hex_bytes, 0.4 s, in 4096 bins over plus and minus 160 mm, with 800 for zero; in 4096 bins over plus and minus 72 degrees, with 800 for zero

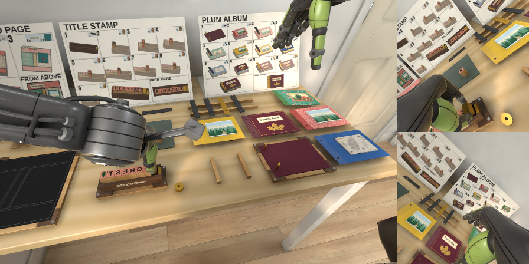R 199 139 391, 0 100 0, -28 0 96, 96, tips 15 -12 123, 21 106 124, 4 106 125, -13 107 122, -28 104 102. L -110 350 269, -1 100 1, 21 1 -98, 7, tips 15 -31 124, 16 -60 125, 6 -45 62, -10 -42 56, -22 -42 51. Base. Camera 417, 0 68 73, 100 0 0

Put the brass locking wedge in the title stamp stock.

800800800800800800000800800800800800800800800800800800800800800800802804887800800800FFF800800800800800800800800800800800800800800800800800800
